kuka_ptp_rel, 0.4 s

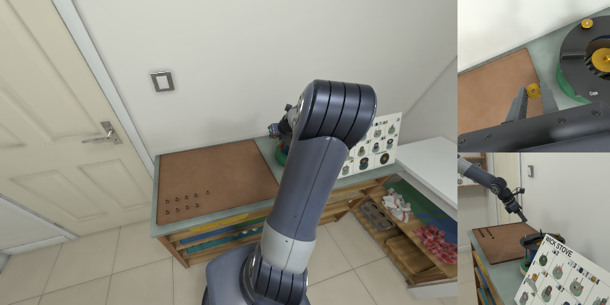R joints 33 31 87 27 33 -45, 559 -254 234, 56 -6 -82, -12 -99 -1, 25. Torso joints 519. Base. Head -16 45. Camera 19 131 747, 68 -19 -71, -27 -96 0

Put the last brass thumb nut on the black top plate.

PTP_REL {A1 10.30, A2 2.28, A3 -5.97, A4 3.19, A5 7.32, A6 -9.53}
GRIP(0.0)
